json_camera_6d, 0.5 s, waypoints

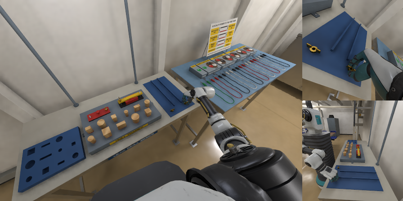R 270 16 887, 0 65 76, -46 -67 58, 10, tips 14 32 124, 24 57 126, 6 57 125, -10 40 60, -21 40 54. Base. Head -23 49. Camera 672, 0 -66 -75
{"arm": {"position": [0.270, 0.016, 0.887], "rotation": [-0.889, 0.348, -0.298, -0.459, -0.671, 0.583], "gripper": 0.010, "thumb": [0.014, 0.032, 0.124], "index": [0.024, 0.057, 0.126], "middle": [0.006, 0.057, 0.125], "ring": [-0.010, 0.040, 0.060], "little": [-0.021, 0.040, 0.054]}, "base": [0.000, 0.000, 0.000], "head": [-0.398, 0.850]}

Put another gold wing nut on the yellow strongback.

{"arm": {"position": [0.270, -0.019, 0.849], "rotation": [-0.889, 0.348, -0.297, -0.458, -0.669, 0.586], "gripper": 0.000, "thumb": [0.016, 0.044, 0.120], "index": [0.023, 0.051, 0.124], "middle": [0.006, 0.053, 0.123], "ring": [-0.010, 0.041, 0.057], "little": [-0.021, 0.041, 0.052]}, "base": [0.000, 0.000, 0.000], "head": [-0.395, 0.851]}
